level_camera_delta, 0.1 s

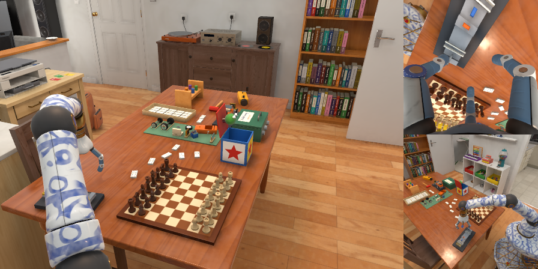R -432 641 951, 0 100 1, 17 -1 99, 90, tips 0 -53 147, 46 26 147, -46 26 147. Base. Camera 760, 0 46 89, 100 0 0

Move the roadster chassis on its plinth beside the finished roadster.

R487507494500500500501t500500500i500500500m500500500 B500500500
